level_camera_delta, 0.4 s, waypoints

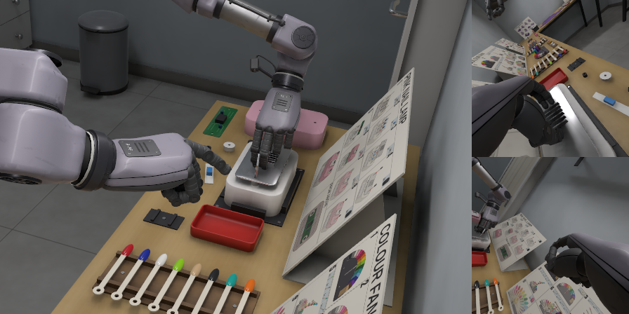R -17 467 634, 44 88 21, 79 -48 38, 0, tips 32 78 95, 26 110 122, 5 41 64, -11 37 59, -27 36 54. L 123 674 1094, 0 100 0, 30 0 95, 49, tips 15 -15 124, 23 -78 125, 5 -78 125, -11 -40 66, -27 -38 59. Base. Camera 759, 5 53 85, 100 -10 0

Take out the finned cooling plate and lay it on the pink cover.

Rt500501500i500500500m500500500r500500500l500500500 L500500500500499500475t500488500i499512500m500512500r500500499l500500500 B500500500
